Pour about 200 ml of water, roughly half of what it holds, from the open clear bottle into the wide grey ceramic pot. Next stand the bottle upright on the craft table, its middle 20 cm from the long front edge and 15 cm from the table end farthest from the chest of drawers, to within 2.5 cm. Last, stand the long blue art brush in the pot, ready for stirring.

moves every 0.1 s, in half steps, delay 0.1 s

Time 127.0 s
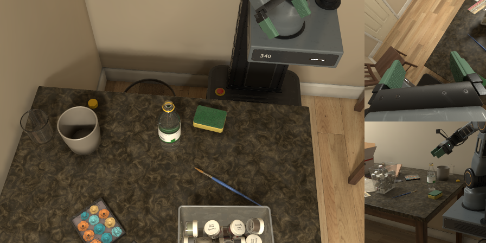C558 R567683434554554435418515444094e602630517

hold
R488508498498502499500
R470520495496504499500
R448536491494506498500
R430550488492510499500
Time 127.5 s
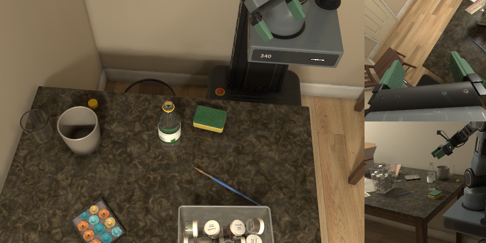C558 R563686433553553433417514446094e599629515

R416560485490512498500
R406566483489514500500
R399570483489516500500
R399572485487516499500
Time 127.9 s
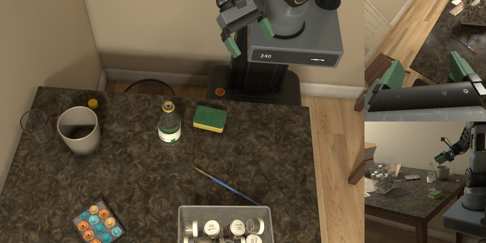C558 R544699429547547425413511452094e582627502

R401572485487516499500
R401572483487516499500
R402574482487516501500
R402576482487518501500
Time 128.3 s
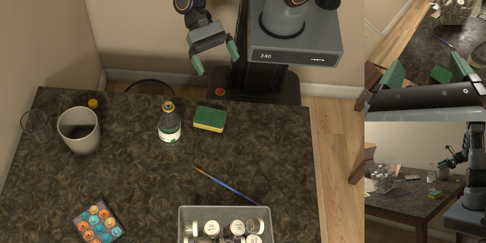C558 R519717425537538415408507463094e551635489

R403574480487518501500
R405576479485518501500
R412574473485518501500
R421570465484518502500
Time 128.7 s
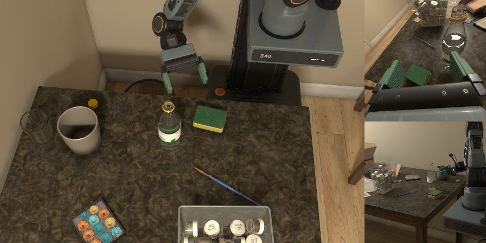C558 R501731421527529408404504473094e535647485

R439560459484516502500
R455548455485514501500
R474532456487510501500
R488520459489508500500
